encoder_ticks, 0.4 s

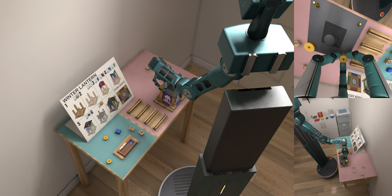R joints -37 24 68 -40 -90 -92, 471 205 138, 1 1 -100, -62 79 0, 20, tips 0 -16 152, 16 9 151, -17 10 152. Torso joints 840. Base. Camera -682 431 1469, 62 -7 -78, -10 -99 1
1628,2316,2824,1593,1023,1005,20,0,-16,152,16,9,151,-17,10,152,840,0,0,2048

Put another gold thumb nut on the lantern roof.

1664,2476,2541,1756,784,1577,5,0,-6,148,-1,4,143,0,3,143,840,0,0,2048
